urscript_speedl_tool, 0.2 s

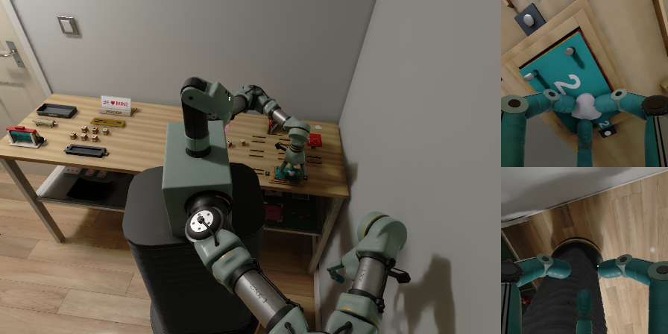R 298 760 362, 0 100 1, -80 1 -61, 36, tips 0 -26 133, 23 13 133, -23 13 133. L 233 970 978, 0 100 0, 13 0 99, 24, tips 0 21 133, 17 -9 133, -17 -9 133. Base. Camera 990, 3 69 72, 100 -5 0

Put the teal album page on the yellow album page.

speedl(in_tool([0.000, 0.000, 0.000, 0.00, 0.00, 0.00]), a=5) # right
rq_move(189) # right
set_thumb([0.000, 0.000, 0.000]) # right
set_index([0.000, 0.000, 0.000]) # right
set_middle([0.000, 0.000, 0.000]) # right
speedl(in_tool([0.000, 0.000, 0.000, 0.00, 0.00, 0.00]), a=5) # left
rq_move(203) # left
set_thumb([0.000, 0.018, 0.003]) # left
set_index([0.020, -0.014, 0.006]) # left
set_middle([-0.020, -0.012, 0.005]) # left
set_base([0.000, 0.000, 0.00])
